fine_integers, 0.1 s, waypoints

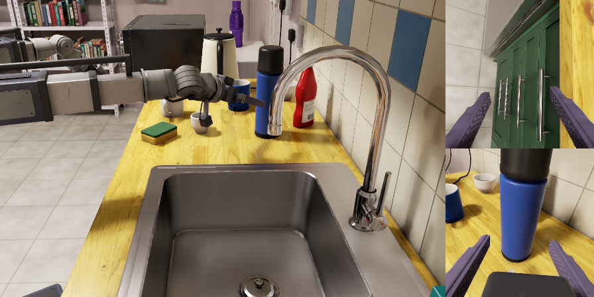R 797 -264 1045, 89 20 -41, 22 -97 0, 80. L 580 322 947, 55 15 -82, 81 -34 48, 80. Camera 158 -1110 1405, 50 75 -43, 84 -55 0
79731,-26417,104493,-25209,-2858,-16353,7975,57965,32185,94675,22679,16613,8269,8000

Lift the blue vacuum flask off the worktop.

79610,-26541,104479,-25200,-2840,-16349,7975,57930,32161,94661,22607,16686,8241,8000
